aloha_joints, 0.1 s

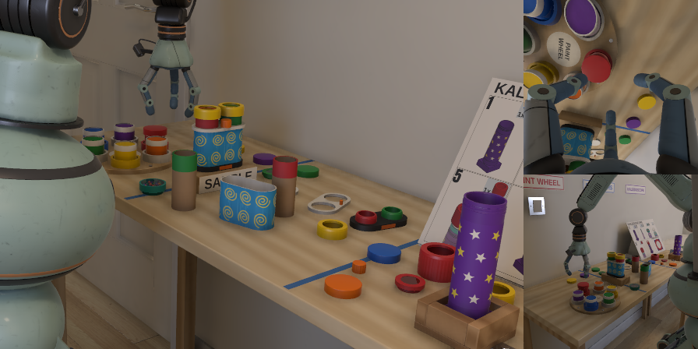R joints -31 33 105 -8 35 51, 401 259 104, 1 0 -100, 97 -23 1, 76, tips 0 -46 147, 40 23 147, -40 23 146. Torso joints 261. Base. Camera -523 -990 451, 66 68 -30, 73 -68 6
[-0.546, 0.573, 1.830, -0.139, 0.604, 0.889, 0.53, 0.000, -0.046, 0.147, 0.040, 0.023, 0.147, -0.040, 0.023, 0.146, 0.261, 0.000, 0.000, 0.000]

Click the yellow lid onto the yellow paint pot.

[-0.467, 0.628, 1.711, -0.107, 0.666, 0.780, 0.54, 0.000, -0.046, 0.147, 0.040, 0.023, 0.147, -0.040, 0.023, 0.146, 0.261, 0.000, 0.000, 0.000]
